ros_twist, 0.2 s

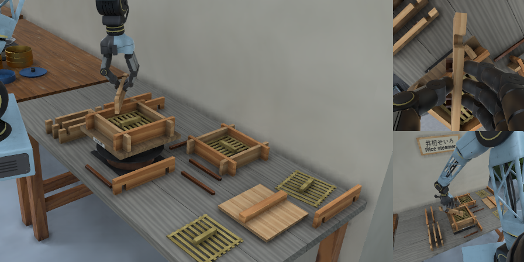R 538 310 249, 10 -4 -99, 89 -44 11, 9, tips 0 -18 175, 30 14 178, 0 14 177, -30 14 178. Base. Camera 79 -1117 847, 42 78 -46, 89 -44 6

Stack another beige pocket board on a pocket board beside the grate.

twist: {linear: {x: 0.156, y: -0.123, z: -0.001}, angular: {x: 0.01, y: -0.01, z: 1.21}}
gripper: {position: 0.000}
thumb: {thumb_x: 0.000, thumb_y: 0.000, thumb_z: 0.000}
index: {index_x: 0.000, index_y: 0.000, index_z: 0.000}
middle: {middle_x: 0.000, middle_y: 0.000, middle_z: 0.000}
ring: {ring_x: 0.000, ring_y: 0.000, ring_z: 0.000}
cmd_vel: {linear: {x: 0.000, y: 0.000}, angular: {z: 0.00}}
